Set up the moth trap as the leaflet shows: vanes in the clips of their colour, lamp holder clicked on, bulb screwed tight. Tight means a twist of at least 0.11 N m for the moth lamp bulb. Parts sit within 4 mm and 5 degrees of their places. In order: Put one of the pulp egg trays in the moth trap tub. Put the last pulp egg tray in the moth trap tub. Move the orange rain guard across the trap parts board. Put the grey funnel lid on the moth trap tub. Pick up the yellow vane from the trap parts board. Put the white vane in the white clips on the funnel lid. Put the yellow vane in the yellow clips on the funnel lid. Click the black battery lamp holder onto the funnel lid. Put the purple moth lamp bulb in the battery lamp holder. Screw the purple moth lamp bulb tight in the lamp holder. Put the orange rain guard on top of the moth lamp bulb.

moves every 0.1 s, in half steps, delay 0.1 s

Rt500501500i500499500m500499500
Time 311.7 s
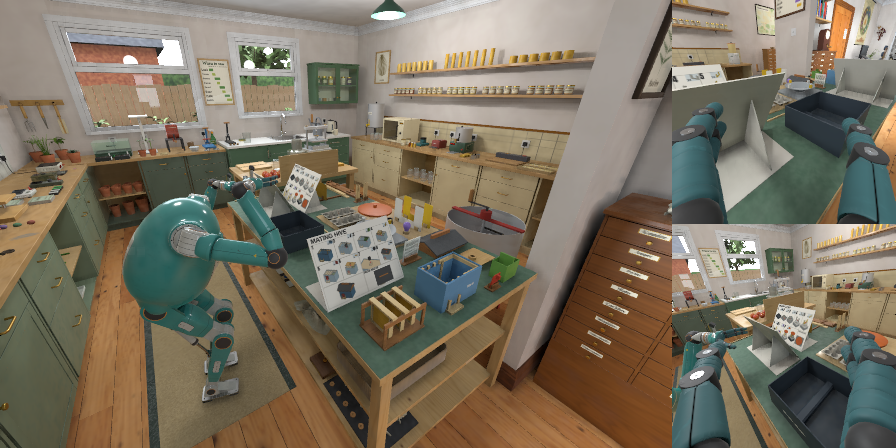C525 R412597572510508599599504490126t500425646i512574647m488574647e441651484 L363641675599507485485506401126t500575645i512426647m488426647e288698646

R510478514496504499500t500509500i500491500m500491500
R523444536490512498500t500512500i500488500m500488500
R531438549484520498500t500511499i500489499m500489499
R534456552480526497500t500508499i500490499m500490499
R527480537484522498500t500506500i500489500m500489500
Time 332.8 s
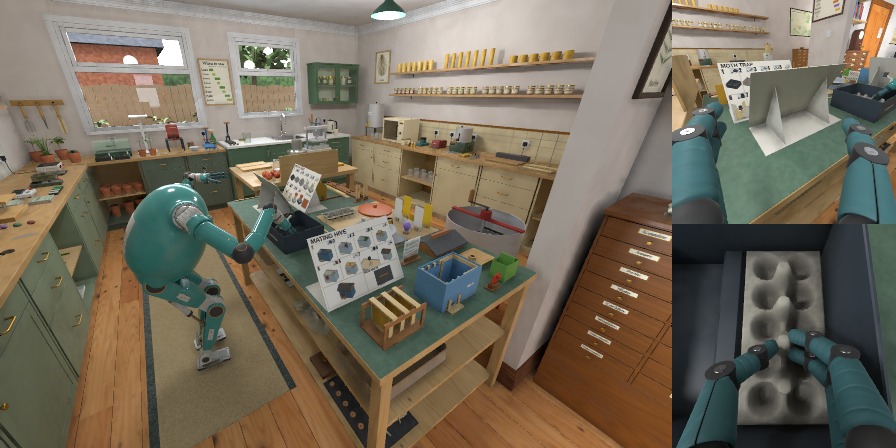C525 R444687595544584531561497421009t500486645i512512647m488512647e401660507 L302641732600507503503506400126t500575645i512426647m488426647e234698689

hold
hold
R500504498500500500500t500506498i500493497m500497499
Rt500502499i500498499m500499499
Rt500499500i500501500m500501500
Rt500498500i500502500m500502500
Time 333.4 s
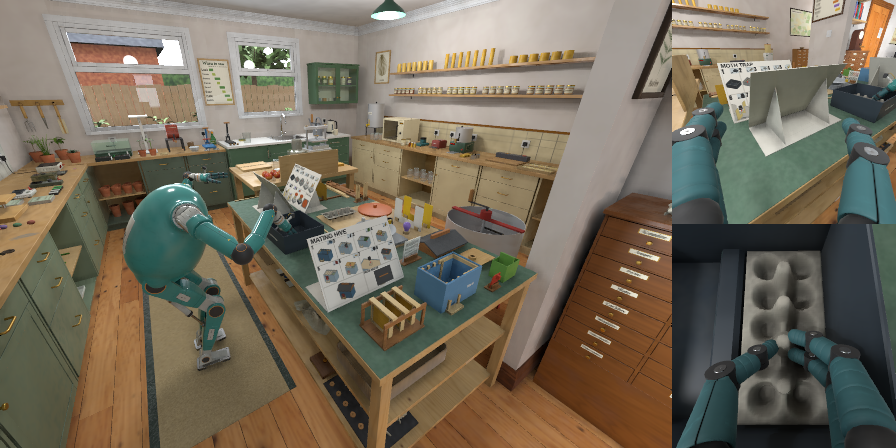C525 R444688595545584532561497421011t500485645i512513647m488512646e400660507 L302641732600507503503506400126t500575645i512426647m488426647e234698689

Rt500497500i500503500m500504500
Rt500496500i500504500m500505500
Rt500494500i500506500m500506500
Rt500497500i500504500m500505500
hold
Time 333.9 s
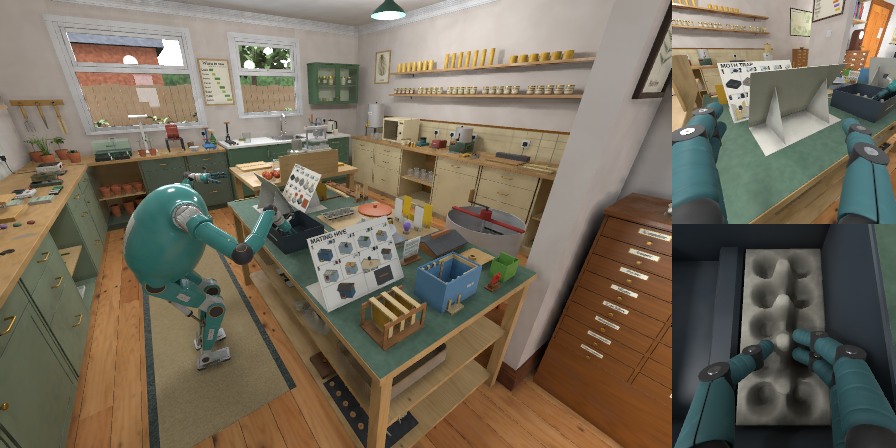C525 R444688594545584532561497421023t500479645i512519647m488518646e400661507 L302641732600507503503505400126t500575645i512426647m488426647e234698689

hold
R500496500
R500480500
R500462500
R500448500e512470504
R500438500m500501501
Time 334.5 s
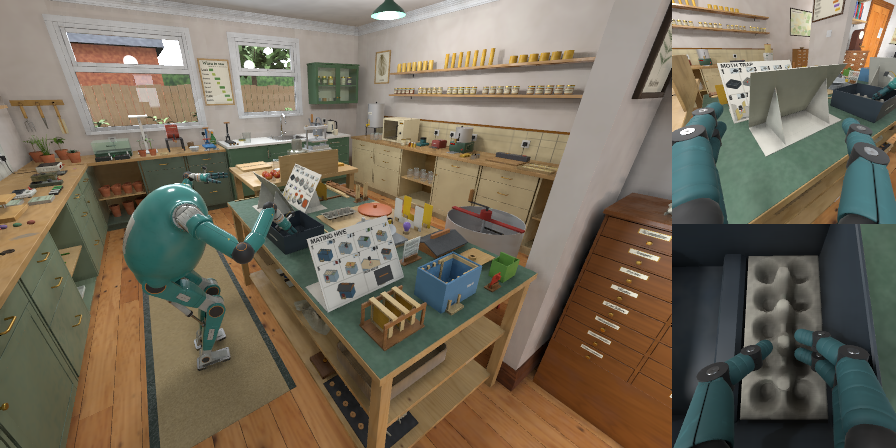C525 R444684594545584532561497421024t500479645i512520647m488519646e401659507 L302641732600507503503506400126t500575645i512426647m488426647e234698689

R500434500
R500434500
R500434500m500499500
R500436500
R500448502
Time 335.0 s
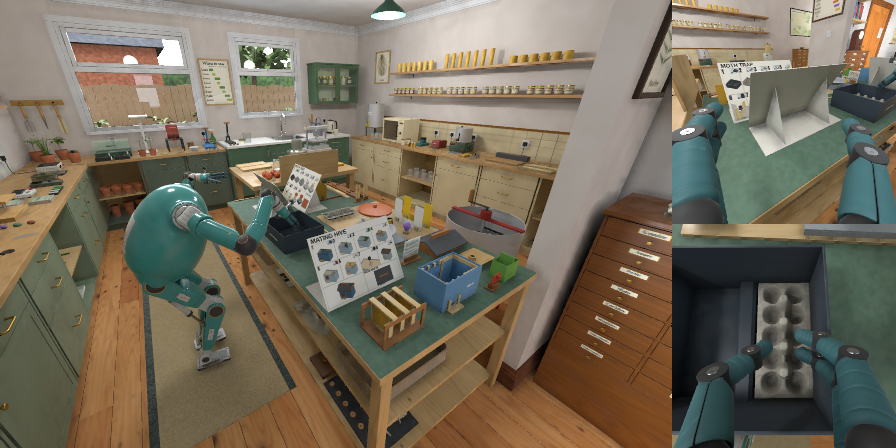C525 R444665594545584531561497421024t500479645i512520647m488520647e406649511 L302641732600507503503506400126t500575645i512426647m488426647e234698689

R500464502
R500482500
hold
hold
hold
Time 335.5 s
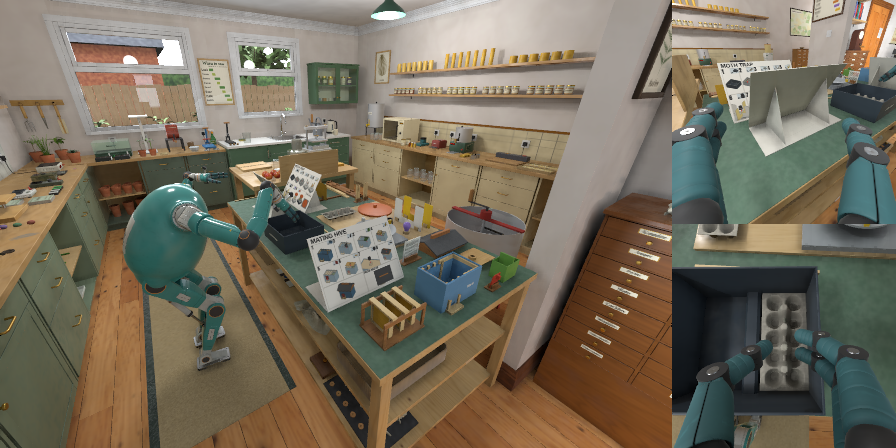C525 R444658594545584531561497421024t500479645i512520647m488520647e407646513 L302641732600507503503506400126t500575645i512426647m488426647e234698689

B502501500
B506506502
B511513503
B517521504
B523527506
B526531507
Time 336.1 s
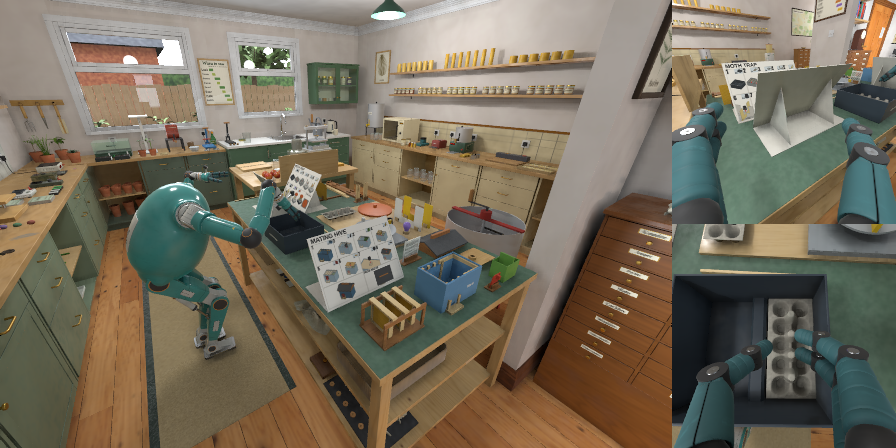C525 R445658604544584532562497421024t500479645i512520647m488520647e410646525 L302641740600507504504506400126t500575645i512426647m488426647e235698700

B528532507
B528533507
B527532507
B525530507
B522526506
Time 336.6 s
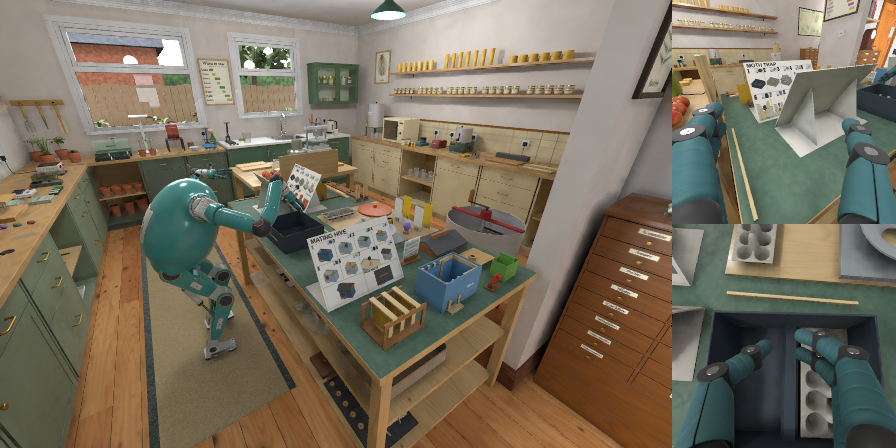C525 R449658632544584533564497423024t500479645i512520647m488520647e416646551 L303641764599508507506505400126t500575645i512426647m488426647e236698721

B517520505
B512513503
B506506501
hold
hold
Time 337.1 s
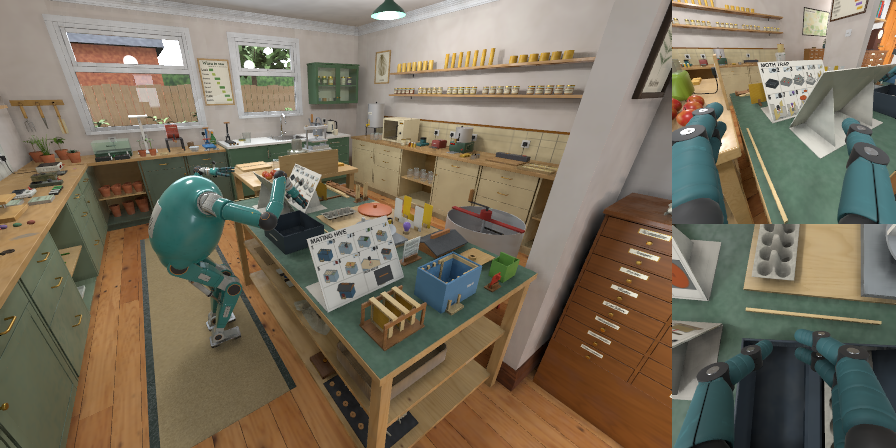C525 R451658644543584533565497424024t500479645i512520647m488520647e418646560 L303641775599508508507505400126t500575645i512426647m488426647e237698729

hold
hold
R516484517t500499500i500501500m500501500
R531470533t500494500i500506500m500506500
R549466550502502498500
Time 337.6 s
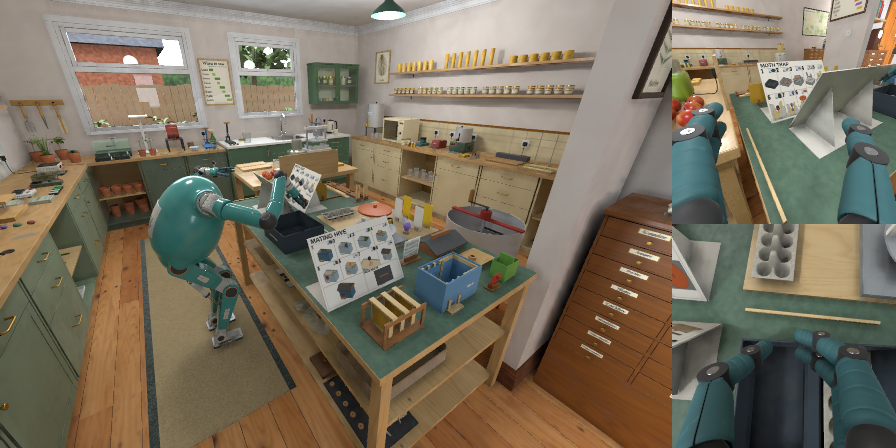C525 R453656646543584533565497424025t500478645i512520647m488520647e420645565 L302641774599507508508506400126t500575645i512426647m488426647e237698728

R561470560
R569478563505502497500
R573488564
R573500564503502496500
R573508566503502496500
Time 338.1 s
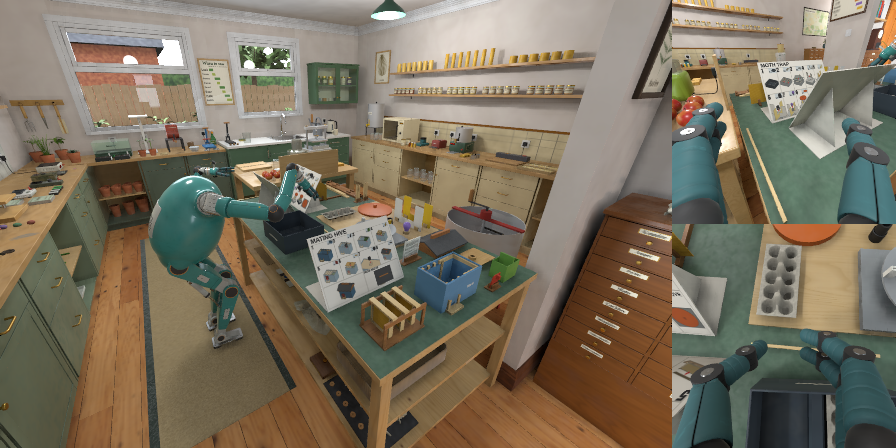C525 R471650662544583535564498423036t500473645i512526647m488526647e425643586 L302641774599508508508506400126t500575645i512426647m488426647e237698728

R573518564505502497500
R571528562505502497500
R568540559505502497500
R562550556505502495500
R555564551e492506551
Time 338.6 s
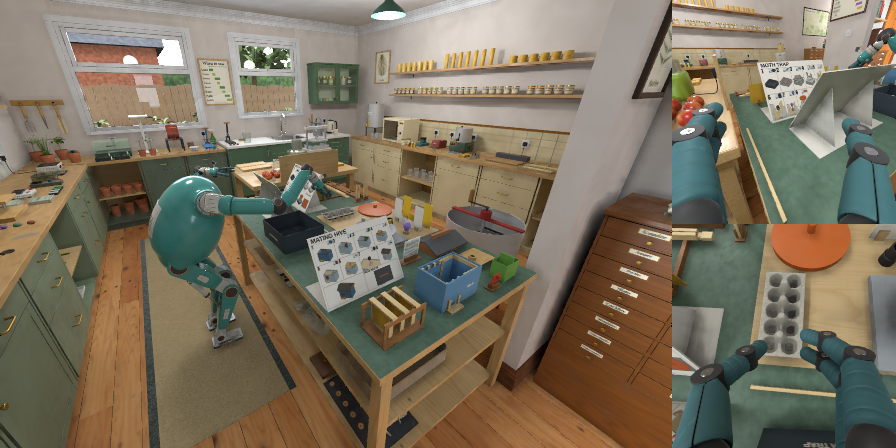C525 R489657679546581537563500422036t500473645i512526647m488526647e424642605 L302641774599508508508506400126t500575645i512426647m488426647e237698728

R547570546503502496500
R533562534505504497500
R517548523
R509530509
R504510503500500498500
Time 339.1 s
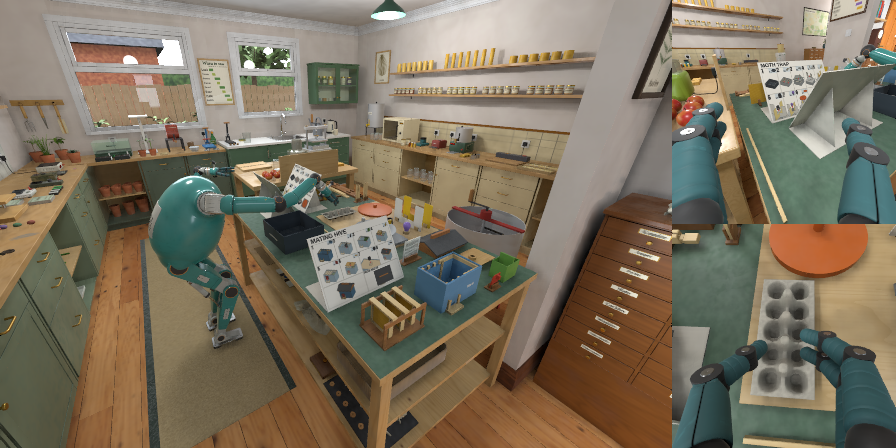C525 R499672689548579538561500421036t500473645i512526647m488526647e422645614 L302641774599508508508506400126t500575645i512426647m488426647e236698729

hold
hold
R502520502t500502500i500499499m500499499
R505538505
R507542505500498500500i500499500
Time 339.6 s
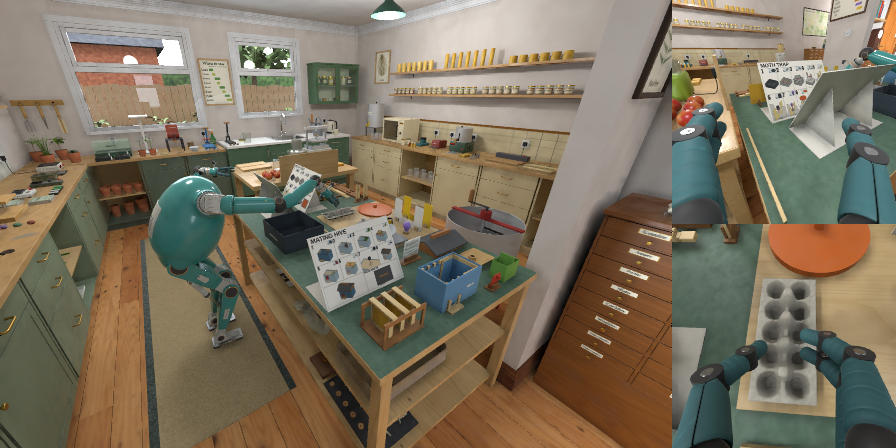C525 R499676689548579538561500421034t500474645i512525646m488525647e422647614 L302641774599507508508506400126t500575645i512426647m488426647e236698729

R506534503
R504528503
R503524505
R503524505
R504522503
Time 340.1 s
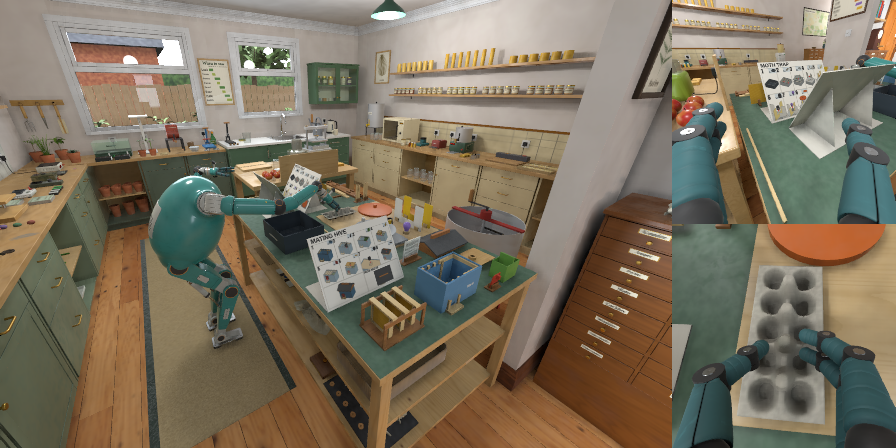C525 R500683690548579538562500422033t500475645i512524647m488525646e421649616 L302641774599507508508506400126t500575645i512426647m488426647e236698729

R504514501
hold
hold
Rt500504500i500496500m500497500
Rt500505500i500495500m500496500
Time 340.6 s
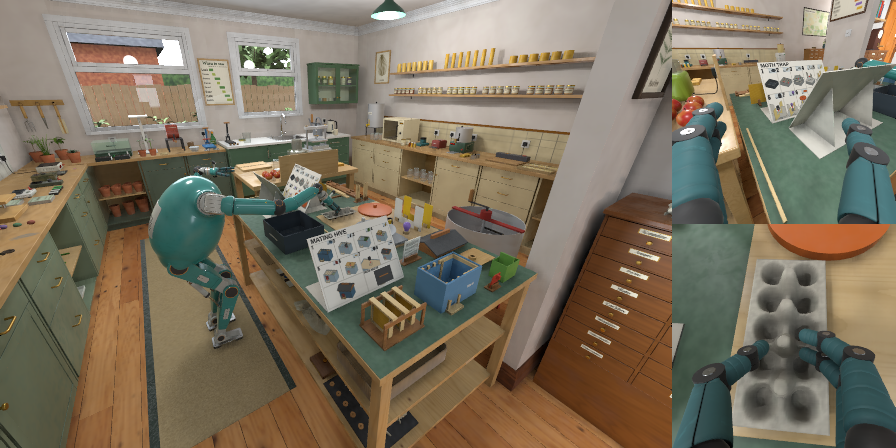C525 R501686691548579538562500422031t500476645i512524647m488524646e420650617 L302641774599507508508506400126t500575645i512426647m488426647e236698729

R500500500t500505500i500495500m500496500
Rt500505500i500495500m500496500
Rt500505500i500495500m500496500
Rt500505500i500495500m500496500
Rt500505500i500495500m500496500
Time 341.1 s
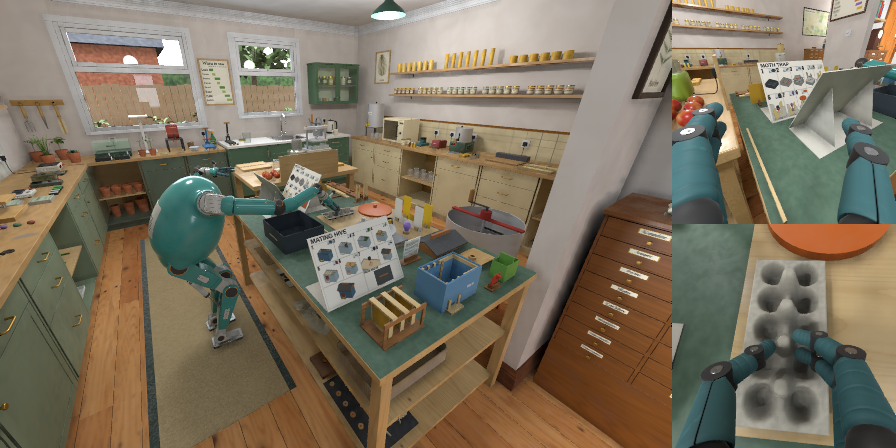C525 R501686691548579538562500422016t500484645i512516647m488518646e420650617 L302641774599507508508506400126t500575645i512426647m488426647e236698729

Rt500505500i500495500m500496500
Rt500500501i500498500m500496500
Rt500499500i500500499m500496501
Rm500496500
Rt500504499i500497499m500500499
Rt500508498i500495499m500498499
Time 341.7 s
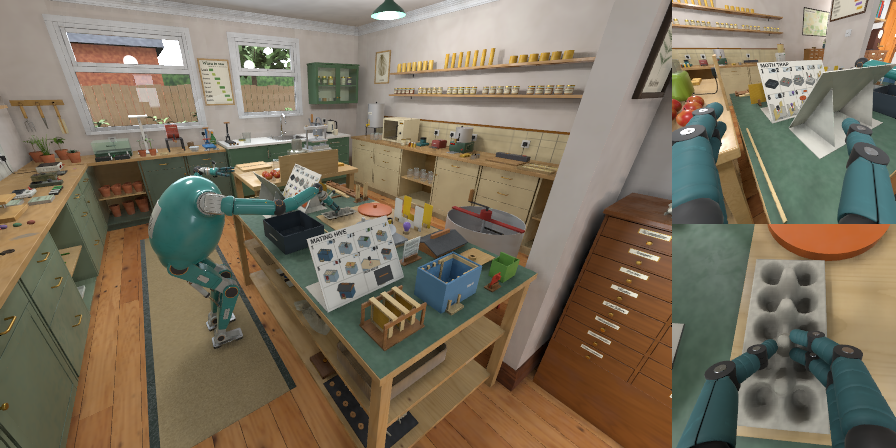C525 R501686691548579538562500422010t500487646i512514647m488514647e420650617 L302641774599507508508506400126t500575645i512426647m488426647e236698729

Rt500508497i500494498m500497498
Rt500507497i500494498m500496498
Ri500493498m500495498
hold
Rt500507497
hold
R500498500
R500490500
R500476500t500508497i500493497
R500460500i500492497
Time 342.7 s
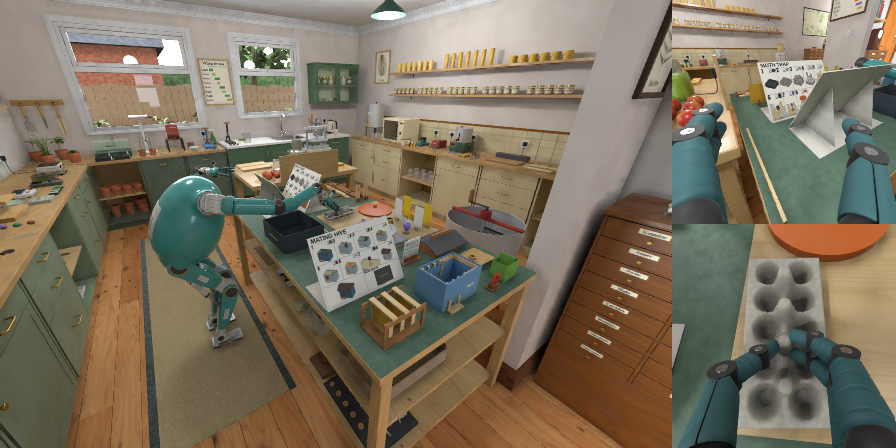C525 R501684691548579538562500422009t500487645i512513647m488513646e420649617 L302641774599507508508505400126t500575645i512426647m488426647e236698729

R500450500
R498442502
R496436499
R484428496i500491497
R469426491500498500500t500508497m500495499e509478471
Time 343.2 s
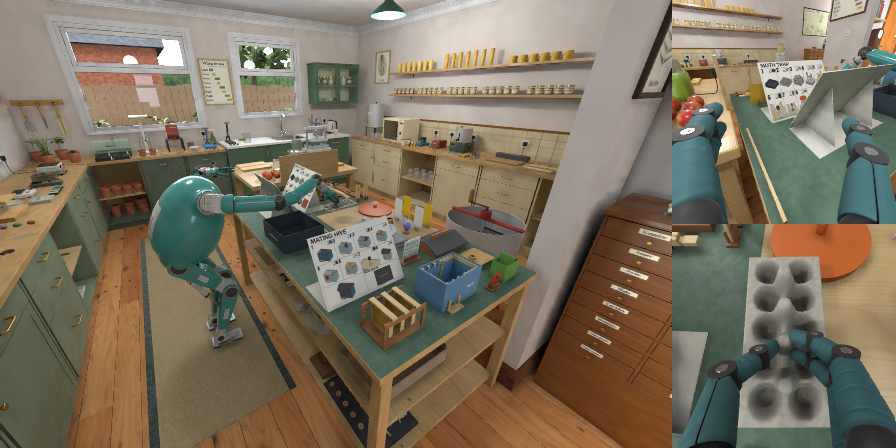C525 R500668691548579538562500422009t500487645i512513647m488513646e422642616 L302641774599507508508505400126t500575645i512426647m488426647e236698729

R450428486e513486457
R438432482500498500500e511494453
R428442481500496500500e509498453
R422446478500496502500
R417454475500496502500
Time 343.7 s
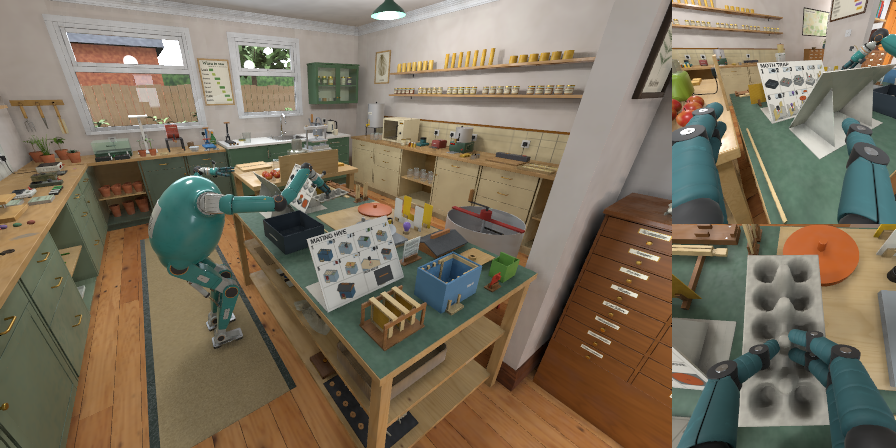C525 R482650686548578540564499423008t500487645i512513647m488512646e424640604 L302641774599507508508506400126t500575645i512426647m488426647e237698728

R417462473500496502500
R433472477500496502500
R452482484
R475492492
hold
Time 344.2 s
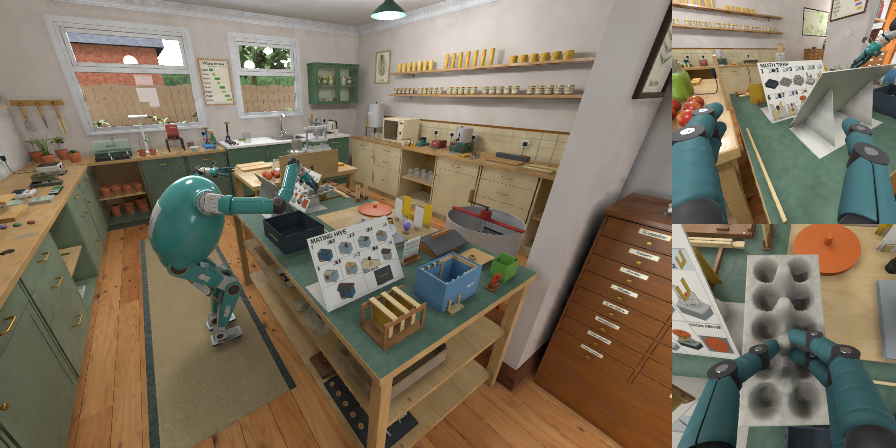C525 R467643680547578541566500425008t500487645i512513647m488512646e425641598 L302641774599507508508505400126t500575645i512426647m488426647e237698728

hold
hold
B499499499
B493495489
B483488471
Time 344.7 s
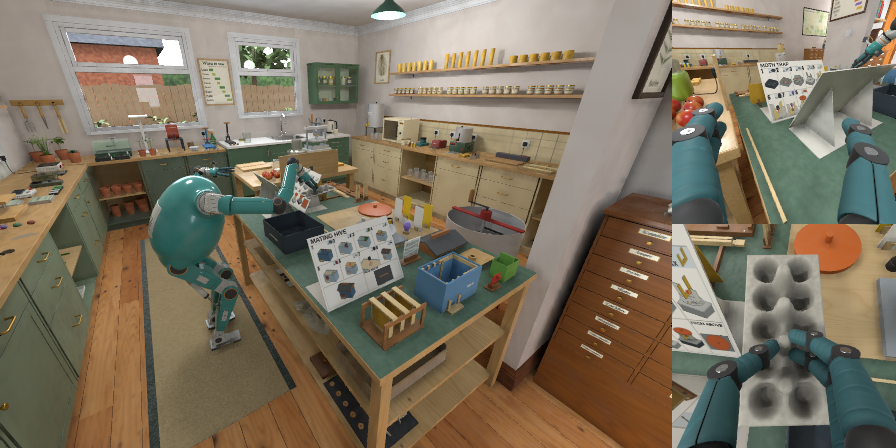C525 R467644678547579540565500424008t500487645i512513647m488512646e424641595 L304641774599508507506505400126t500575645i512426647m488426647e237698728

Ri500490496m500496498 B472481455
B466477447
B467478448
B475483459
B487491477
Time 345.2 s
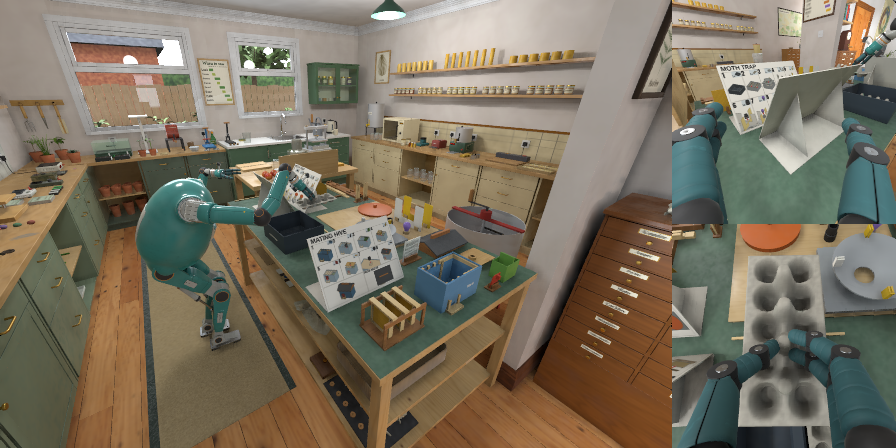C525 R464643628553578532551500414008t500487646i512513647m488512646e408641556 L320640751599507489489506401126t500575645i512426647m488426647e247698719

hold
hold
hold
hold
hold
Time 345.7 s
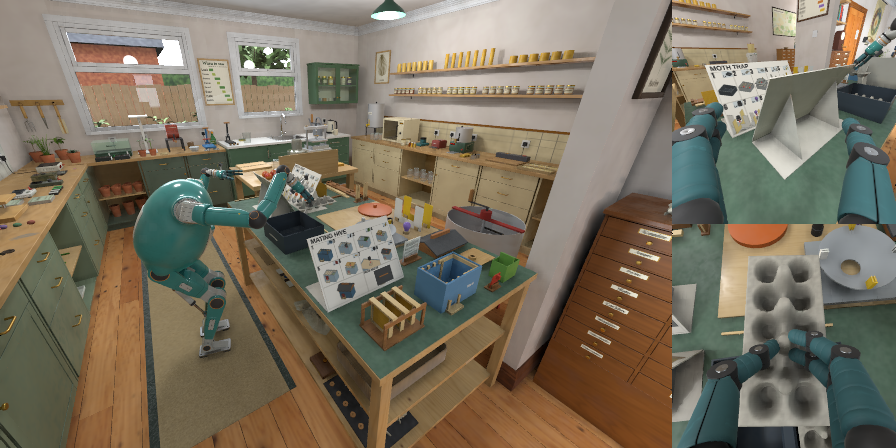C525 R464643627554579531550500413008t500487646i512513647m488512646e407641554 L321641751599507488488505401126t500575645i512426647m488426647e248698719

hold
hold
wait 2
B501498503
B505493510
B510486520
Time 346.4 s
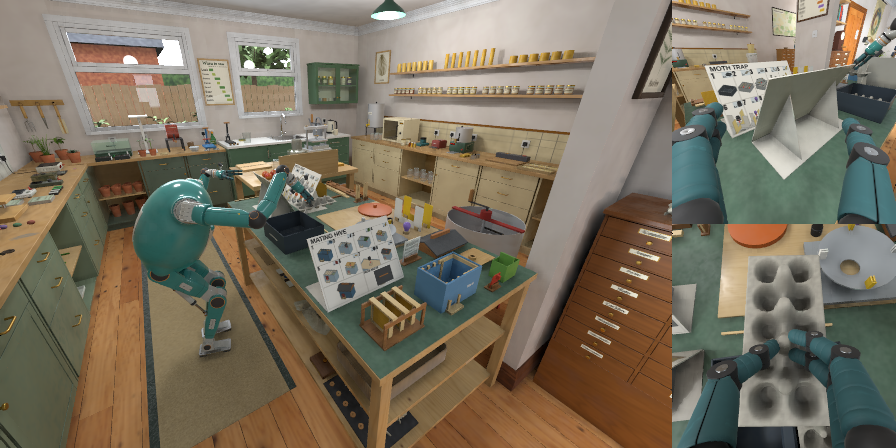C525 R464643627553579531550500414008t500487646i512513647m488512646e408641554 L321641751599507489488505401126t500575645i512426647m488426647e247698718

B515479530
B519473537
B522470542
B523468545
B523468546
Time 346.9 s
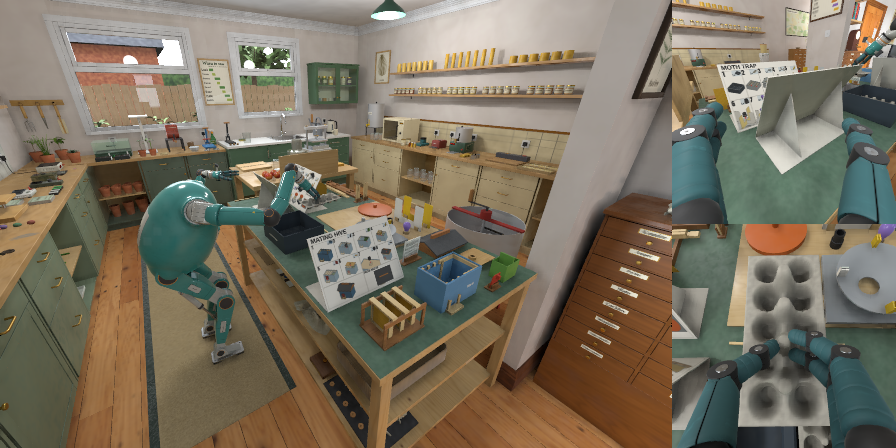C525 R474643642549579537561500421008t500487646i512513647m488512646e430641563 L316641746600507502501506400126t500575645i512426647m488426647e248698702

B522470544
B520473539
B516478532
B512484524
B507491514
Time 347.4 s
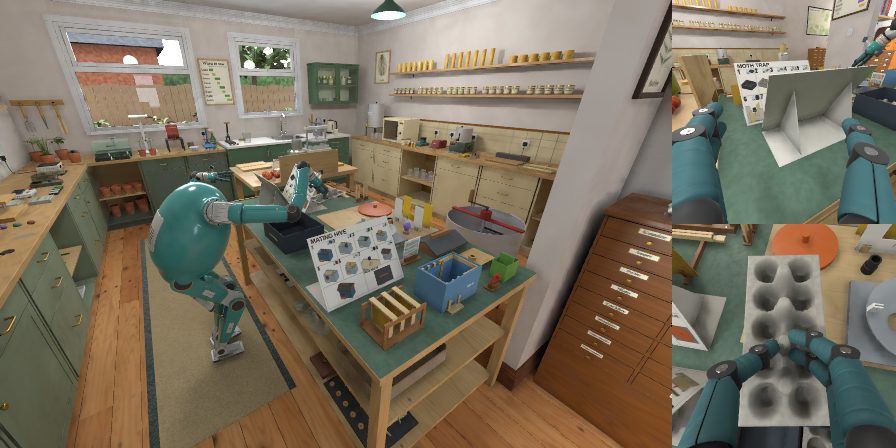C525 R484644660543579544572500431008t500487646i512513647m488512646e450640575 L312641740598508516516506401126t500575645i512426647m488426647e250698688

hold
hold
hold
hold
hold
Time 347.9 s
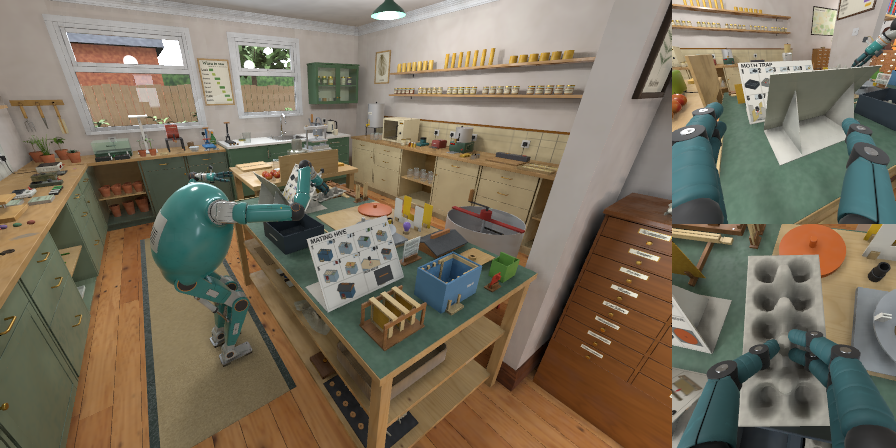C525 R484643662542579545573500432008t500487646i512513647m488512646e451641576 L311641739598507518517505402126t500575645i512426647m488426647e250698687

R495500495500490500500
R487498490500478500500t500507497i500490495m500497499
R484500483500468498500
R483500481500464498500
R478500482500462500500
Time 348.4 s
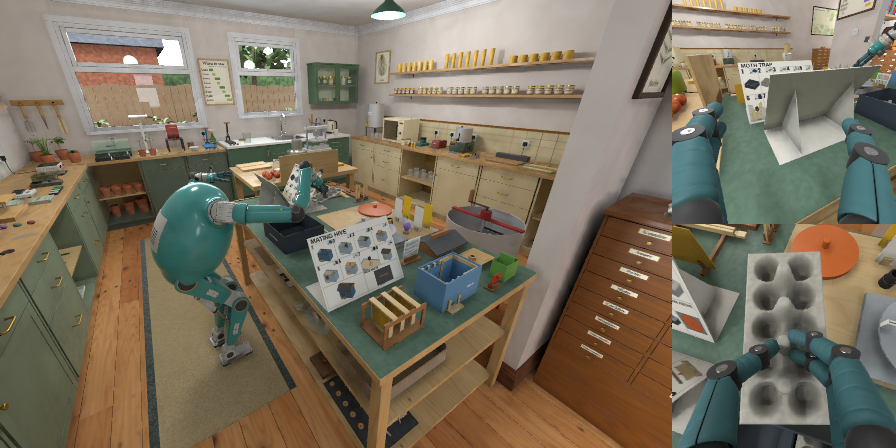C525 R481643660534579552584499446008t500486646i512512646m488512646e451643570 L311641739598507518517506402126t500575645i512426647m488426647e251698687

R478500482500462500500
R480502483498460498500
R481500481500460498500
R480500483500462500500
R480502483500462500500
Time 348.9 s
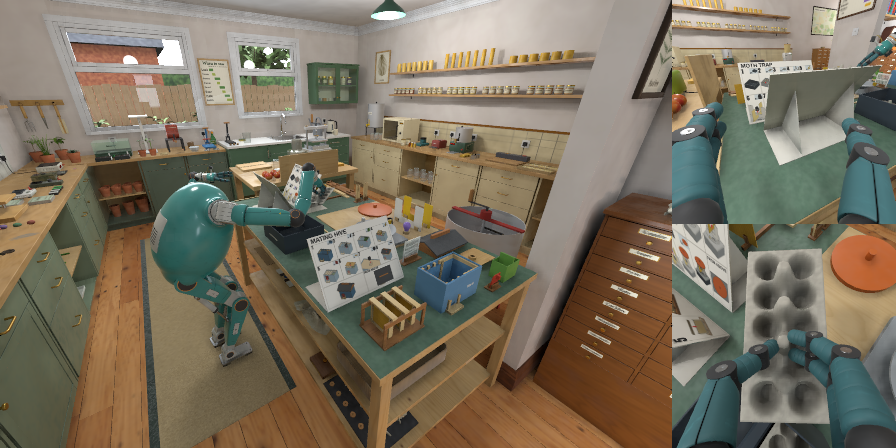C525 R475644655514578560598498480008t500486646i512512646m488512646e452645564 L311641739598507518517506402126t500575645i512426647m488426647e251698687

R480502483498462500500
R480502483498462500500
R480502485500460498500
R480502485500460498500
R480504485498462500500
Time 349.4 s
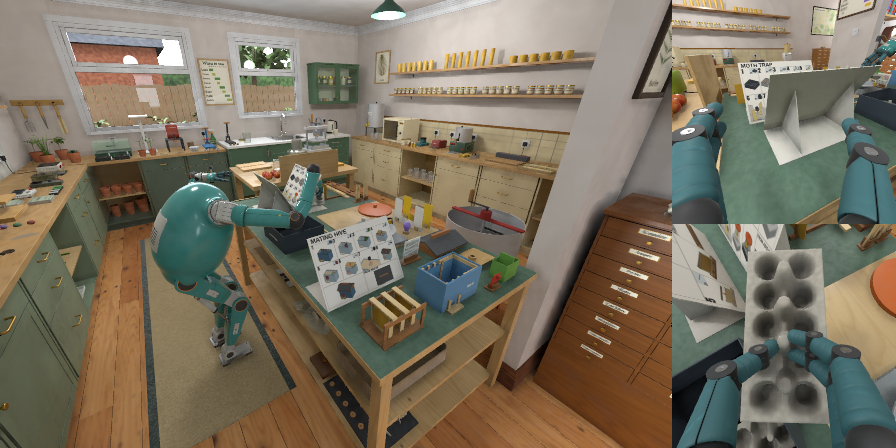C525 R469644651492579561599497517008t500486646i512512646m488512646e451646562 L311641739598507518517506402126t500575645i512426647m488426647e251698687

R480502485500462500500
R480502485500462500500
R480504485498462500500e501486496
R480504485498462498500e503478494
R480502485500462498500e503478496
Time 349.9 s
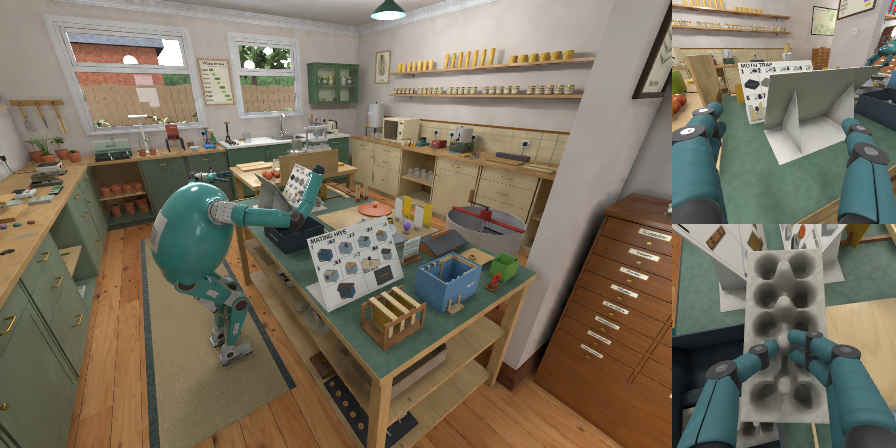C525 R463645646471580553586497551008t500486646i512512646m488512646e452643563 L312641739598507518517505402126t500575645i512426647m488426647e251698687

R480506487500462500500e502474498
R482504487500462500500e502468498
R482504487498462498500e502466500
R480506487498462498500e501470504
R480506487500462498500e500474502
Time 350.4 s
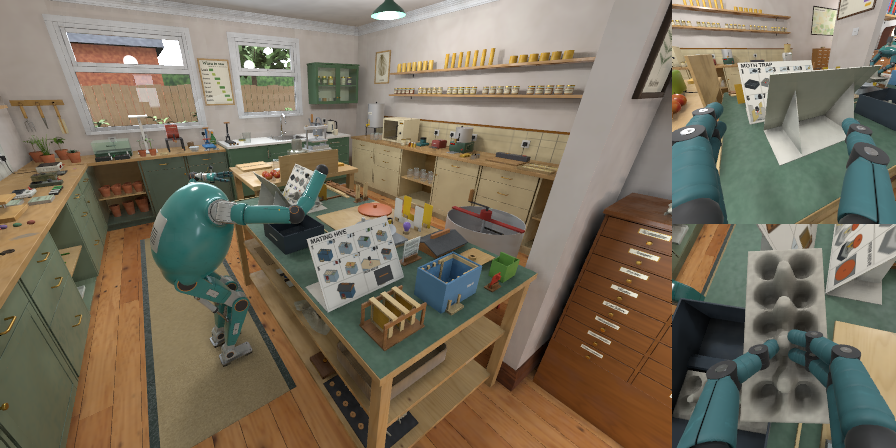C525 R457646642455580539562497578008t500486646i512512646m488512646e452636563 L312641739598508518517505402126t500575645i512426647m488426647e251698687

R482506487500462498500e499474506
R482506487500460500500e498470510
R481506489500460500500e498468512
R481508489498462498500e498472514
R479508489498462498500e498474516
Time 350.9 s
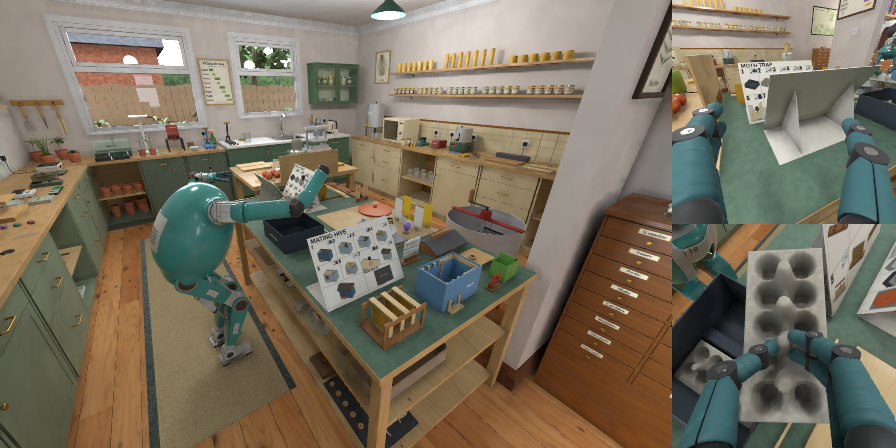C525 R451648638444580520529496596008t500486646i512512646m488512646e452628565 L312641739598508518517505402126t500575645i512426647m488426647e250698687

R479508489500462498500e498474516
R479510489500462498500e498474516
R481510489498462498500e495472517
R481510489498462498500e495478517
R481508491500462500500e495474517
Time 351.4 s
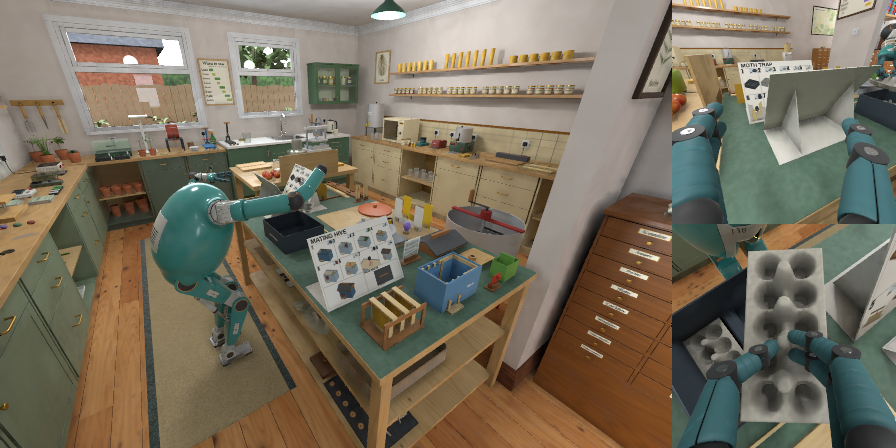C525 R446650635442581498493497600008t500486646i512512646m488512646e451621569 L311641739598507518517506402126t500575645i512426647m488426647e251698687

R479514489498460500500e497482520
R479510491500460498500e495482517
R479512491500462498500e493478517 Le502498498
R481512491498462498500e491474517
R481514491498464498500e491474517
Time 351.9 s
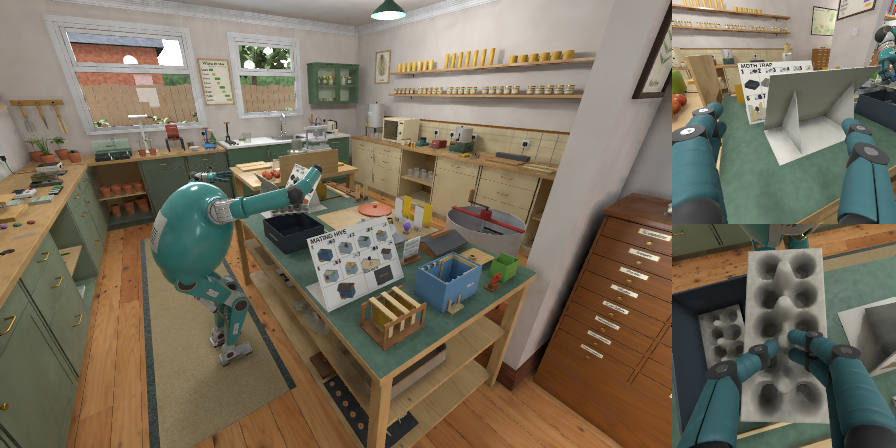C525 R441654631447582477458498591008t500486646i512512646m488512646e449615574 L312641739598508518517505402126t500575645i512426647m488426647e251698687

R485510494500470500500e494482515
R491506495500478500500e496492510
R494502497500488500500e497494504
hold
R500502500
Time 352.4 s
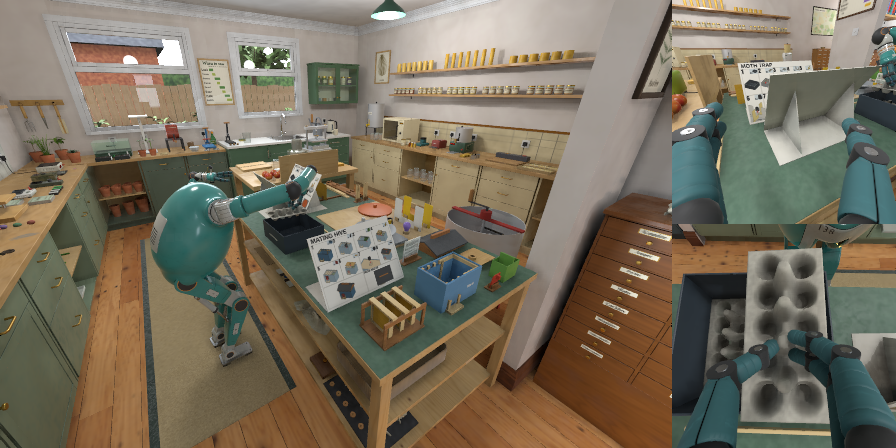C525 R438656629453581466440498580008t500486646i512512646m488512646e448612576 L312641739598507518517506402126t500575645i512426647m488426647e251698687

hold
R500502500500500498500
R498516502501498492500e498492498
R495532503500496488500e496486501
R495548505500498490500e500502500
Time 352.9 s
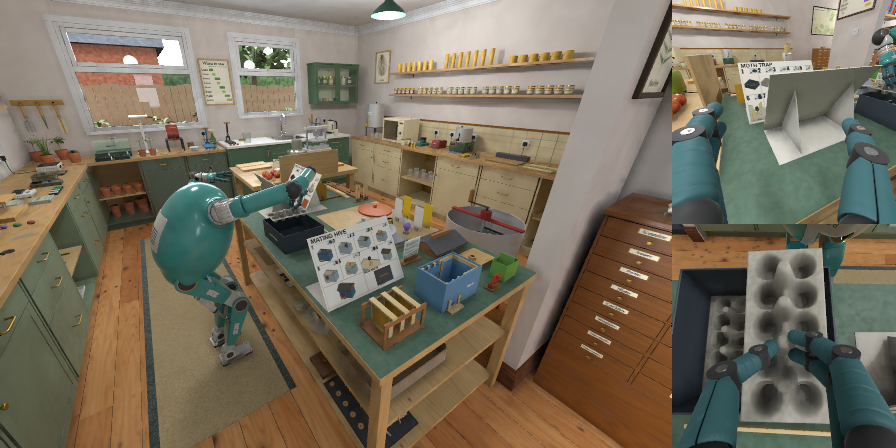C525 R438660630457584466438501579008t500486646i512512646m488512646e448611576 L312641739598508518517506402126t500575645i512426647m488426647e251698687

R495558509e503516507
R494564511
R493566509
R493558509
R495554509
